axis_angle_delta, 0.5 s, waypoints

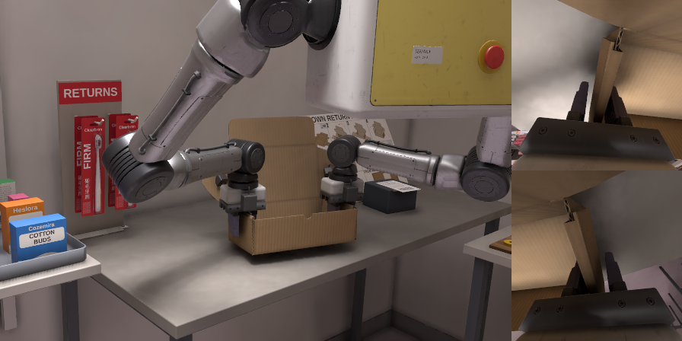R 434 -131 62, 0 0 -100, 7 -100 0, 28. L 416 135 64, 0 0 -100, 5 -100 0, 28. Base. Camera -763 542 496, 91 -34 -23, -34 -94 4

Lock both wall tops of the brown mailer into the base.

right position: 0.3 -2.0 13.1; rotation: 0.13 -0.12 0.99 38.3; gripper: 4.6
left position: -2.0 3.8 6.6; rotation: 0.01 0.00 -1.00 49.3; gripper: 7.3
